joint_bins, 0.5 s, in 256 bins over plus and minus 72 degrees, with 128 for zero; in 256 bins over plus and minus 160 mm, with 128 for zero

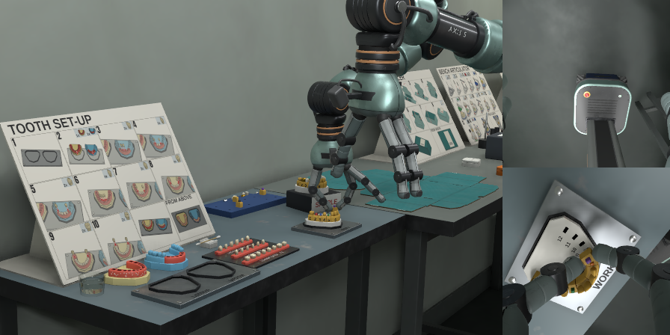R joints -32 27 104 26 -75 -140, 214 -358 870, -8 2 -100, -83 56 8, 52, tips 0 -11 144, 12 13 145, -12 102 129. L joints 32 -12 73 -11 -105 94, 573 144 1060, 0 0 -100, 0 -100 0, 126, tips 0 75 145, 12 -74 147, -12 -74 147. Torso joints 945. Base. Camera 1363 995 1293, -56 -81 -19, -83 56 2

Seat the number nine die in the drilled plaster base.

129 126 125 127 129 126 101 128 128 128 128 128 128 128 128 128 128 128 128 128 128 128 255 128 128 128 128 128 128 128 128 128 128 128 128 128
